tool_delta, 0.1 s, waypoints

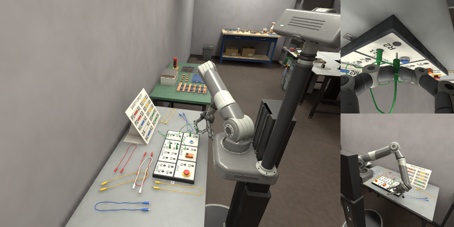R 230 900 1253, -54 71 -44, 63 -1 -78, 4, tips 0 -16 158, 30 126 156, 0 11 161, -30 126 155. Base. Camera 1844, 1 51 86, 100 -2 0

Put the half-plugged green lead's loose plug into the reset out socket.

R506500506500501500496t500511493i500500500m500481488r500500500
